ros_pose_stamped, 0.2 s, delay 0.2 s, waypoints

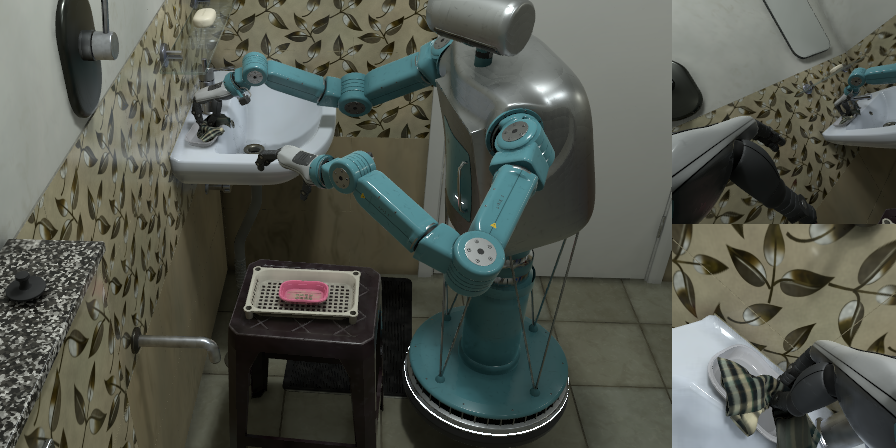R 738 -413 847, 22 -7 -97, 93 -28 23, 0, tips 14 36 125, 21 49 125, 4 48 125. L 574 125 988, 25 -51 -82, -70 49 -52, 91, tips 15 6 124, 21 -100 126, 4 -100 126. Base. Camera 706 1509 1849, -14 -81 -58, -99 17 1
right_pose: {position: {x: 0.7376, y: -0.4126, z: 0.8471}, orientation: {x: 0.796, y: 0.593, z: 0.071, w: 0.095}}
right_gripper: {position: 0.0000}
right_thumb: {thumb_x: 0.0142, thumb_y: 0.0359, thumb_z: 0.1253}
right_index: {index_x: 0.0213, index_y: 0.0492, index_z: 0.1253}
right_middle: {middle_x: 0.0041, middle_y: 0.0484, middle_z: 0.1252}
left_pose: {position: {x: 0.5744, y: 0.1255, z: 0.9878}, orientation: {x: -0.409, y: 0.863, z: -0.298, w: 0.004}}
left_gripper: {position: 0.0908}
left_thumb: {thumb_x: 0.0146, thumb_y: 0.0061, thumb_z: 0.1245}
left_index: {index_x: 0.0209, index_y: -0.0996, index_z: 0.1258}
left_middle: {middle_x: 0.0040, middle_y: -0.0997, middle_z: 0.1257}
base: {forward: 0.0000, left: 0.0000, turn_left: 0.000}

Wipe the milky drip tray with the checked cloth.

right_pose: {position: {x: 0.7640, y: -0.3765, z: 0.8471}, orientation: {x: 0.797, y: 0.593, z: 0.069, w: 0.094}}
right_gripper: {position: 0.0003}
right_thumb: {thumb_x: 0.0193, thumb_y: 0.0729, thumb_z: 0.1074}
right_index: {index_x: 0.0181, index_y: 0.0249, index_z: 0.1125}
right_middle: {middle_x: 0.0052, middle_y: 0.0380, middle_z: 0.1194}
left_pose: {position: {x: 0.5758, y: 0.1258, z: 0.9872}, orientation: {x: -0.409, y: 0.863, z: -0.297, w: 0.004}}
left_gripper: {position: 0.0905}
left_thumb: {thumb_x: 0.0146, thumb_y: 0.0053, thumb_z: 0.1245}
left_index: {index_x: 0.0208, index_y: -0.0989, index_z: 0.1258}
left_middle: {middle_x: 0.0040, middle_y: -0.0999, middle_z: 0.1257}
base: {forward: -0.0001, left: 0.0002, turn_left: 0.000}
